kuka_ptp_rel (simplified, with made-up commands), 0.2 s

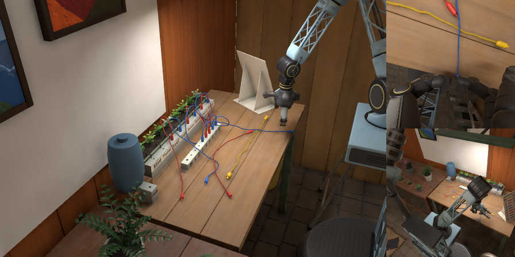R joints 58 35 49 137 119 -32 -63, 481 -124 880, 1 -3 -100, 25 -97 3, 20, tips 0 -23 157, 30 123 159, 0 20 160, -30 125 157. Torso joints 509. Base. Camera 168 1403 1750, 40 -76 -51, -90 -44 -3

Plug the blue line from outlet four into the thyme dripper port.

PTP_REL {A1 3.77, A2 1.40, A3 -0.50, A4 0.25, A5 -1.17, A6 -0.36, A7 -6.39}
GRIP(20.2)
